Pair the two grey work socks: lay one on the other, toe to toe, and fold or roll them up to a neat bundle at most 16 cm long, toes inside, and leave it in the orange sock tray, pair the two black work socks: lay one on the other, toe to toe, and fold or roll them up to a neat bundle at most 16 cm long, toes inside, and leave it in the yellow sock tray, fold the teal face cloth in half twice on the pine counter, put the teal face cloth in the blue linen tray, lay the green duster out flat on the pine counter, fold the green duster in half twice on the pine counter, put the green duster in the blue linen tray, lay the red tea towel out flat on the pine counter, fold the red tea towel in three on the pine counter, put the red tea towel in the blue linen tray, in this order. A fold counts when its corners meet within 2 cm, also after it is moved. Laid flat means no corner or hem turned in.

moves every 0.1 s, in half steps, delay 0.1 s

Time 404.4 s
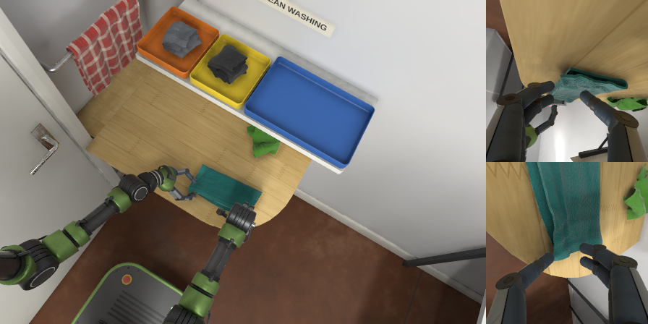C569 R542812318528582550540443571039t500471646i512527647m488527647e494751225 L493812341576565491515496599039t500529646i512472647m488472647e392754265

R497492495t500495500i500505500m500505500 L494494498t500510500i500490500m500490500
R496486492 L490488500
R495476491i500503500m500503500 L483478502i500493500m500493500
R493468489t500497500i500504500m500504500 L476472504
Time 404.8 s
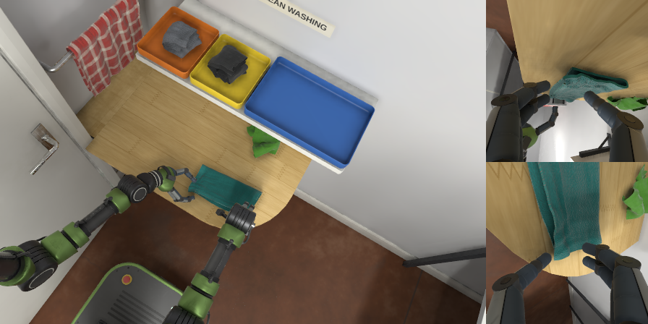C569 R542811317528582550540443571048t500467646i512532647m488532647e493752225 L492811340576565491515496599056t500538646i512464647m488464647e392754264

R495464491502504504500t500494500i500506500m500506500 L470472509499500502500t500509500i500490500m500490500
R496462492501508508500t500495500 L466476513496500502500t500511500i500489500m500489500
R500462497503514515500 L465482518493502502500t500509500
R503464500504520521500 L465488521492502504500
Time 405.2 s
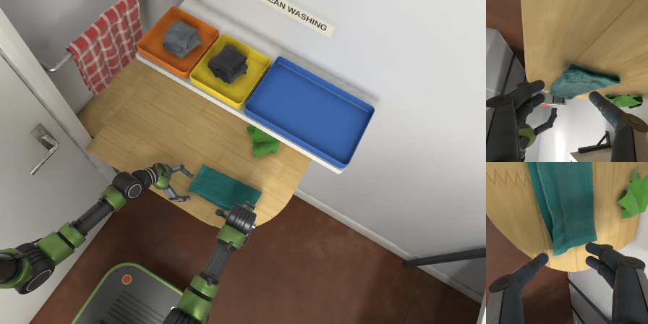C569 R541806316528582550543443570058t500462646i512537647m488537647e493752224 L487807342575565491515497599075t500547646i512455647m488455647e390754263

R505466504504524524500 L465492523492502504500
R508468506504528527500 L467494525491502505500
R511470512504528527500 L467494528491502505500
R513474513504528527500 L469494532491502505500
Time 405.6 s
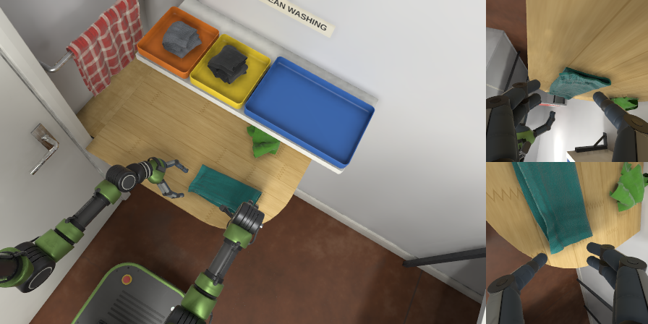C569 R542801317523585548559448562059t500461646i512538647m488538647e496751227 L482806346574566487516502599080t500549646i512452647m488452647e391754265

R516478515505526525500 L472496531491502505500
R515482517505522522500 L476498529492502504500
R513488516503518518500 L480498525492502504500
R511492512504514514500 L485498519
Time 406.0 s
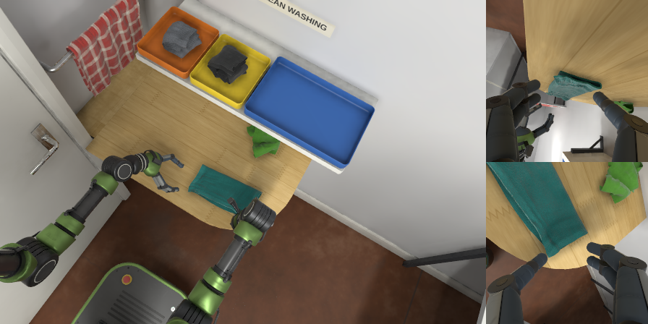C569 R544798319518586547573456552060t500461646i512538647m488538647e500749230 L478806350572567482517508598080t500549646i512452647m488452647e393753269

hold
L495498506
hold
R500498500500500500500
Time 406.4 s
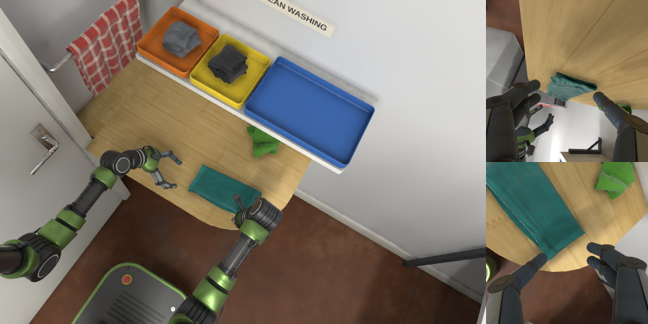C569 R545797321517586547578459548060t500461646i512538647m488538647e501749231 L476806352571567481517510598080t500549646i512452647m488452647e393753270

hold
hold
R500498497498496499500t500504500i500496500m500496500 L495496496500500503500t500496500i500504500m500504500
R499496494497490495500i500497500m500497500 L491494495t500490500i500505500m500510500
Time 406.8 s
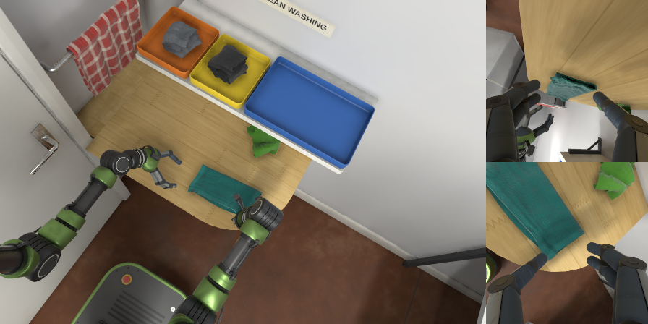C569 R545797321517587547578459548060t500461646i512538647m488538647e501749231 L476806353571567481517510598080t500549646i512452647m488452647e393753270

R499496492495484491500t500515497i500489498m500489498 L484490495501498508500t500495500i500505500m500505500
R500494490493476487500t500504500i500497500m500497500 L478486495502496510500t500495500i500505500m500505500
R500494487493470484500t500513497i500489498m500489498 L471482494503496513500t500497500i500505500m500503500
R501494486492464481500t500495501i500502501m500502501 L468482492503496515500t500499500i500501500m500501500
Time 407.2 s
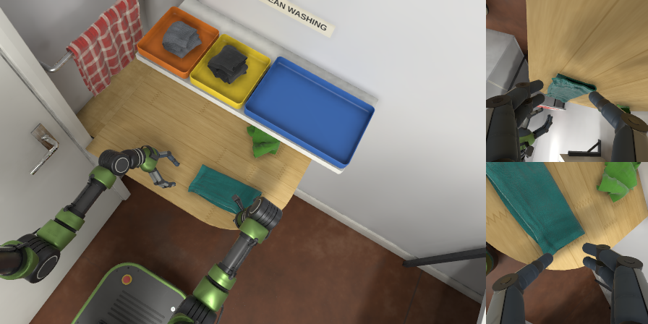C569 R545797320517587546571457556043t500471645i512531646m488531646e501749232 L474805352569570482516510598066t500542646i512458647m488459647e392753268

R501494483491462480500t500494501i500503501m500503501 L465482492503494518500t500493499i500505499m500506499
R502496481489460478500 L465480492503494518500t500499500i500502500m500502500
R502496481488462477500 L465480492503494518500t500493499i500505500m500505500
R502498481488462477500 L465480492503496518500t500502500i500500501m500499500
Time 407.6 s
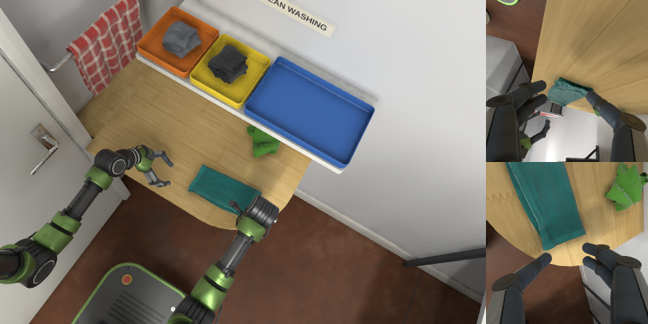C569 R546796317517587546553453571048t500467645i512532647m488532647e500749231 L469802351562577485512509599058t500538645i512462646m488463646e391754265

R502498481489460478500 L466482491503496518500
R501498480489460478500 L466482491502496517500i500499500
R501498480489460478500 L466482491502496517500
R502496478488460477500 L466484491502494517500t500496500i500504499m500504500
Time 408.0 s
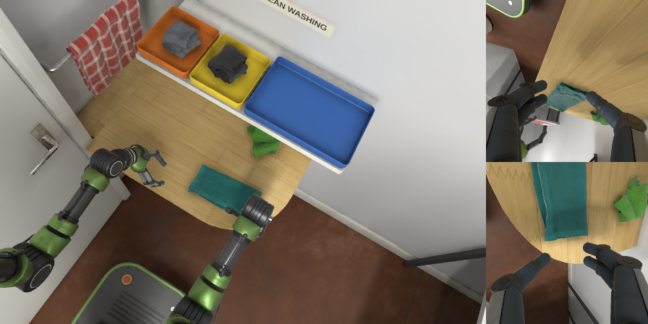C569 R546796315517588544531453582049t500466645i512532647m488532647e498750230 L463799350555582488509509599060t500539645i512462647m488462646e389754263

R502496478489460478500 L466484491503494518500m500503500
R502498478489460478500 L466484491503494518500t500485498i500511499m500511499
R500500477488460483500 L468484492503494515500t500497500i500502500m500503500
R502500478487458487500 L468484492503492513500t500487497i500511498m500511498
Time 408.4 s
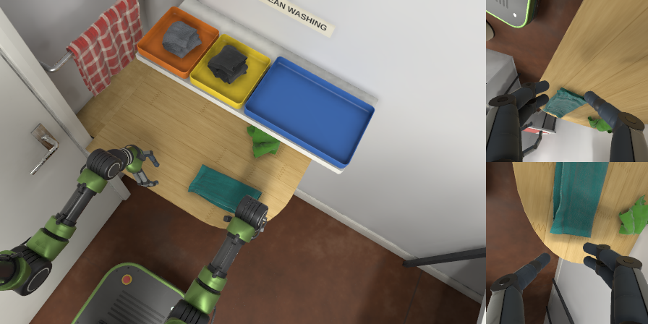C569 R547796312518588543510455589049t500466645i512532647m488532647e497750229 L459798349549587490505508600049t500533645i512467646m488466646e388754261

R502500478485458490500 L468486492504492511500t500505501i500498501m500498501
R502502478485456493500 L468486492504492511500i500497501
R500502477485456493500 L468486492504492511500
R500504477485456493500 L469486490502490510500m500497500
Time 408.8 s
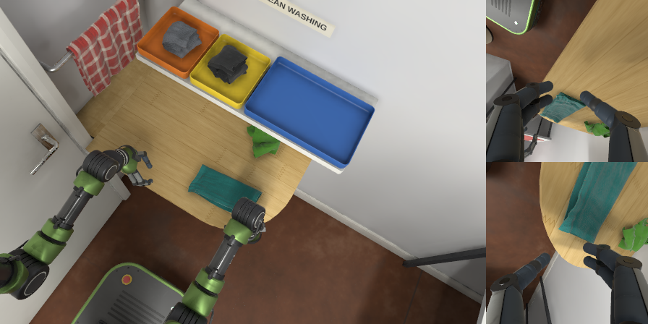C569 R547796309514590540486461591049t500466645i512532647m488532647e496751227 L453795348543590494501507600044t500531645i512470646m488470647e387754259

R502506476485456493500 L469486490502490510500
R502506476485456493500 L469488490502492510500
R502508476485456493500 L469488490502492510500
R499508476485456493500 L468488492504492511500
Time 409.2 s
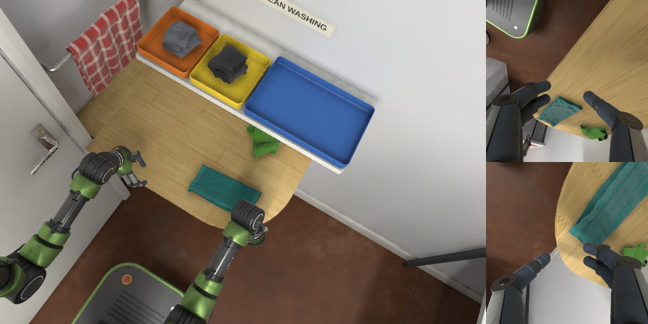C569 R547797305508593536463470588049t500466645i512532647m488532647e495751226 L449793347538592497495505600050t500534645i512468647m488467647e386754257

R499510476485456493500 L469488490504490511500
R500510474485458493500 L469488490504490511500
R500512474485458493500 L471490492504490511500
R500512474485456493500 L471488492502492510500
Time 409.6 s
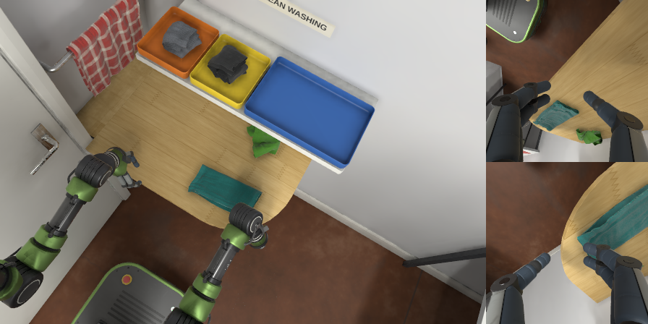C569 R547799302504595530442478579049t500466645i512532647m488532647e494752224 L444792346533594501490503599050t500534645i512468647m488467647e384754254

R499514473485456493500 L471490492502492510500
R499514473485456493500 L472490490504492508500
R497514475485460493500 L474492491504492508500
R498512477488464493500 L476492491504492508500
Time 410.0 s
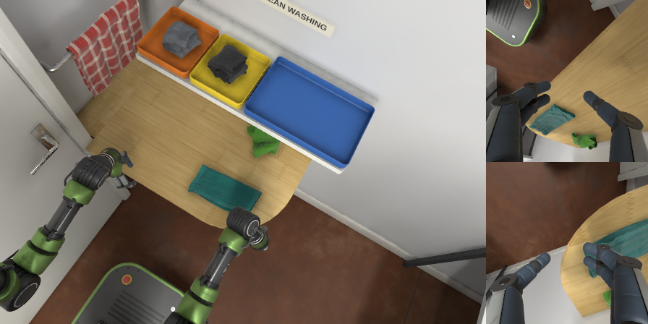C569 R547801297501598521423487562049t500466645i512532647m488532647e492753220 L439790345528596504485500599050t500534645i512468647m488467647e383754252

R498508483491470495500 L481492495502494507500
R499506486493478497500 L487494494502496507500
R500504490
R499502494
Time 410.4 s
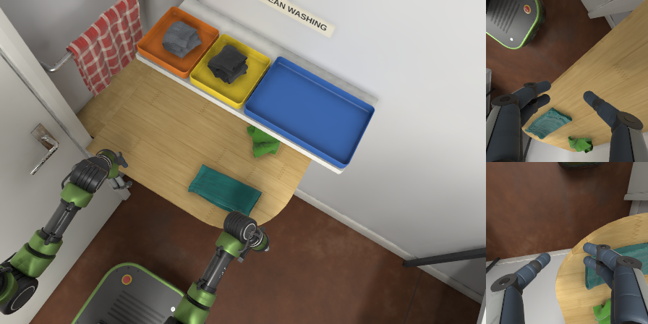C569 R547803294500599516414492550049t500466645i512532647m488532647e491753218 L436789344524597506482498598050t500534645i512468647m488467647e382753251

hold
hold
hold
B503501500
B513505500
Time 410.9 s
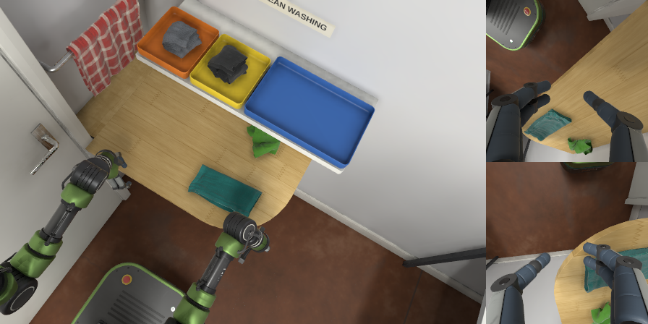C569 R547803294500599515413493548049t500466645i512532647m488532647e491753218 L436789344523597506482498598050t500534645i512468647m488467647e382753251

B527510500
B539515500
L500506513 B548519500
B551520500
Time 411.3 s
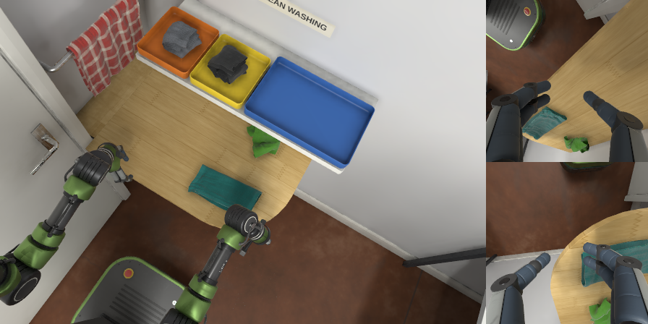C569 R549803303501599516413493548049t500466645i512532647m488532647e492753228 L437788352523597507482497598050t500534645i512467647m488467647e384753261

B550519500
B543516500
B532513500
B518507500
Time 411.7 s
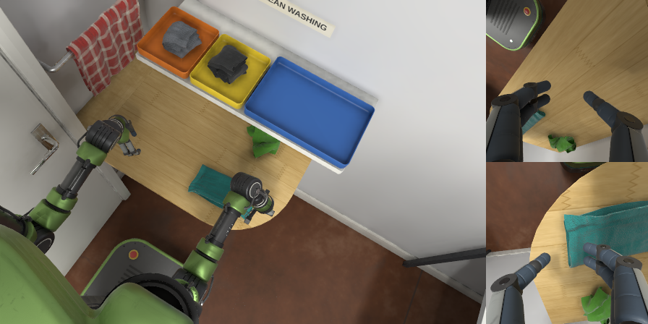C569 R552803327500599515413493549049t500466645i512532647m488532647e495753250 L440790377523597506482498598050t500534645i512468647m488467647e387753283

hold
hold
hold
hold
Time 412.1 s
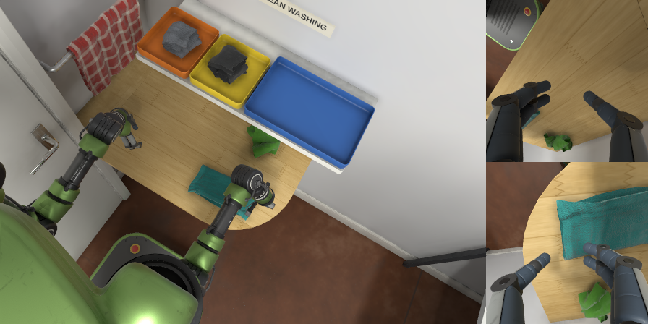C569 R552803331501599515413493549049t500466645i512532647m488532647e495753254 L440789381523597506482498598050t500534645i512467647m488467647e387753287

hold
hold
hold
hold
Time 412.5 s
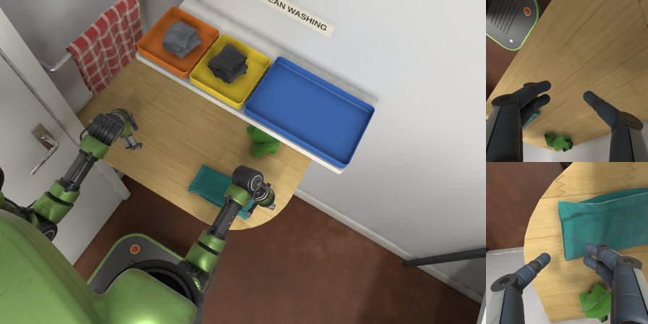C569 R553803331500599515413493549049t500466645i512532647m488532647e496753255 L441790381523597506482498598050t500534645i512467647m488467647e387753287

hold
hold
hold
hold
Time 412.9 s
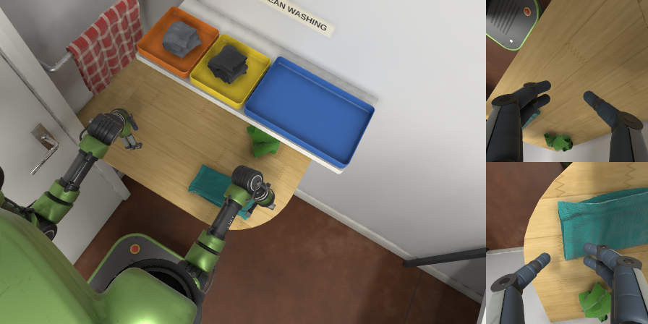C569 R552803330500599515413493549049t500466645i512532647m488532647e496753255 L441789380523597506482498598050t500534645i512467647m488467647e387753287

R500502500
R500506497497500500500
R501514496494498501500
R503520497492498501500
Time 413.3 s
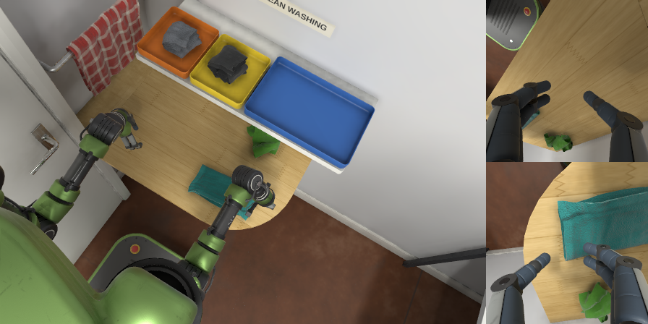C569 R553804331500599515413493549049t500466645i512532647m488532647e496753255 L441789381523597506482498598050t500534645i512467647m488467647e387753287

R503526497489496501500
R503530500489496501500
R503532500486496501500
R503532500486498501500
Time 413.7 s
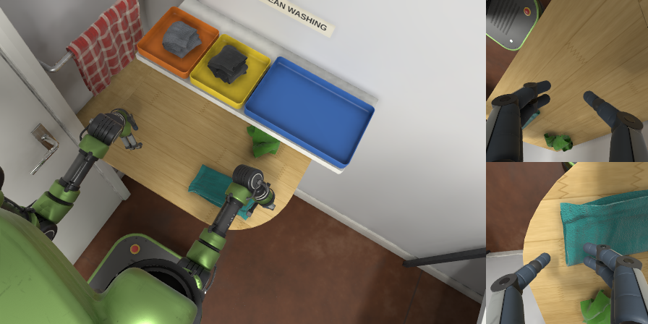C569 R553807330500600510412495548049t500466645i512532647m488532647e497753257 L441789381523597506482498598050t500534645i512467647m488467647e387753287

R501534498489498501500
R500534497489498501500
R498532499
R500528500
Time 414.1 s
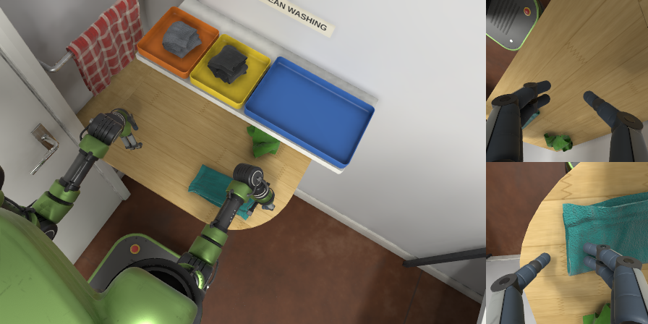C569 R553813330499600502412498547049t500466645i512532647m488532647e499752261 L441789381523597506482498598050t500534645i512467647m488467647e387753287

R498524499
R500518497
R504510495
R508504494
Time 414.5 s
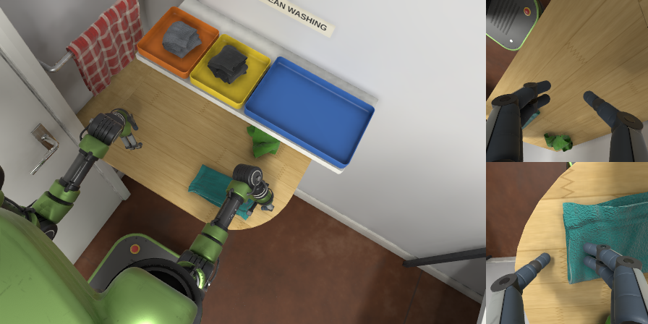C569 R553817330498600501411498546049t500466645i512532647m488533647e499751261 L441789381523597506482498598050t500534645i512467647m488467647e387753287

R516502490
R523502485
R529502483
R533502478
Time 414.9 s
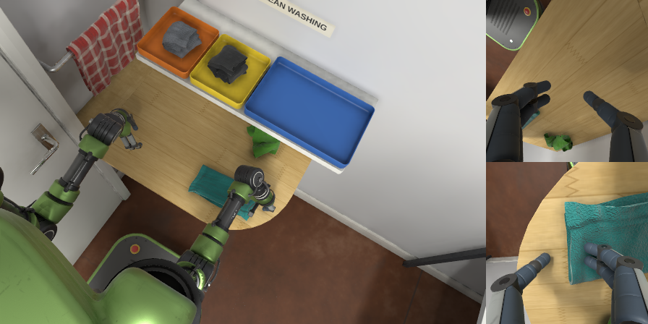C569 R555817329498600501411498546051t500466645i512534647m488534647e500751261 L441789381523597506482498598050t500534645i512467647m488467647e387753287

R537502476
R539502475
R540502476
R540502476
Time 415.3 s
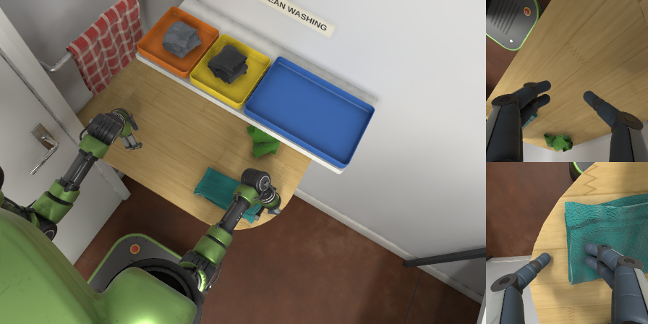C569 R561817326498600501411498546051t500466645i512534647m488534647e501751261 L441789381523597506482498598050t500534645i512467647m488467647e387753287

R539502477
R539502475m500498499
R537502476i500498499
R540502476
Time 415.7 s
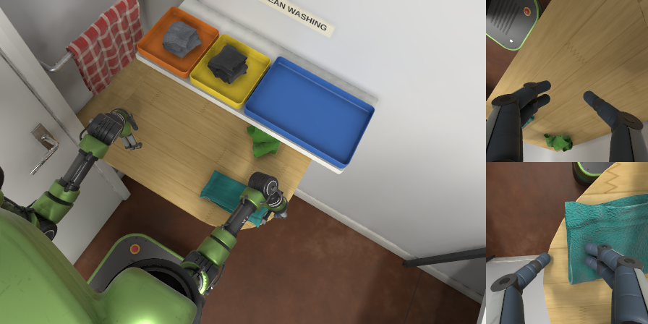C569 R567817323498600501411497546051t500466645i512534647m488534647e502751261 L441789381523597506482498598050t500534645i512467647m488467647e387753287

R540502476i500498500m500499500
R539502477
R536502478
R532502480m500499501
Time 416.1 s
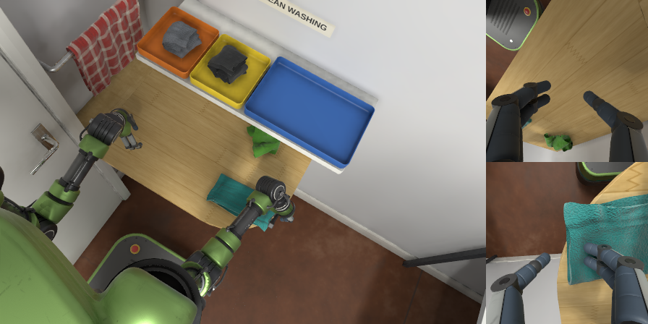C569 R573817320498600501411498546050t500466645i512533646m488533646e504751261 L441789381523597506482498598050t500534645i512467647m488467647e387753287

R525502482i500498500
R519502487
R512502489
hold
